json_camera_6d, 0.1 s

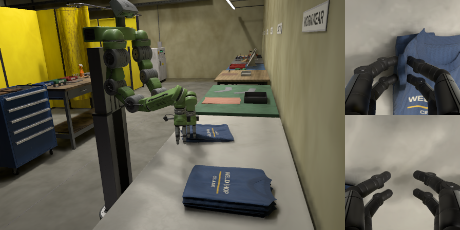R 48 134 1401, 6 96 28, 6 -28 96, 38, tips 18 -27 147, 18 27 147, -18 27 146, -18 -27 147. L 122 128 1674, 6 89 46, 2 -46 89, 10, tips 19 12 146, 18 -13 146, -18 -15 146, -18 14 146. Base. Camera 1448, -5 -96 -28
{"right": {"position": [0.048, 0.134, 1.401], "rotation": [-0.996, 0.034, 0.078, 0.065, -0.284, 0.957], "gripper": 0.038, "thumb": [0.018, -0.027, 0.147], "index": [0.018, 0.027, 0.147], "middle": [-0.018, 0.027, 0.146], "ring": [-0.018, -0.027, 0.147]}, "left": {"position": [0.122, 0.128, 1.674], "rotation": [-0.998, 0.044, 0.045, 0.020, -0.457, 0.889], "gripper": 0.010, "thumb": [0.019, 0.012, 0.146], "index": [0.018, -0.013, 0.146], "middle": [-0.018, -0.015, 0.146], "ring": [-0.018, 0.014, 0.146]}, "base": [0.000, 0.000, 0.000]}

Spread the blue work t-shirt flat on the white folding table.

{"right": {"position": [0.048, 0.134, 1.401], "rotation": [-0.996, 0.035, 0.078, 0.065, -0.284, 0.957], "gripper": 0.038, "thumb": [0.018, -0.027, 0.147], "index": [0.018, 0.027, 0.147], "middle": [-0.018, 0.027, 0.147], "ring": [-0.018, -0.027, 0.147]}, "left": {"position": [0.122, 0.122, 1.672], "rotation": [-0.998, 0.042, 0.045, 0.021, -0.450, 0.893], "gripper": 0.009, "thumb": [0.019, 0.012, 0.146], "index": [0.018, -0.013, 0.146], "middle": [-0.018, -0.015, 0.146], "ring": [-0.018, 0.014, 0.146]}, "base": [0.000, 0.000, 0.000]}
